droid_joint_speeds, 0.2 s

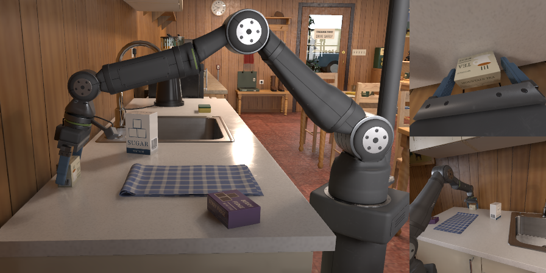R joints 41 56 48 -1 61 4, 594 -512 27, 18 -18 -97, 71 71 0, 101. Camera 1038 347 330, -72 -65 -23, -67 74 1

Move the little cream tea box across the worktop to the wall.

[0.00, 0.00, 0.00, 0.00, 0.00, 0.00, 0.08]
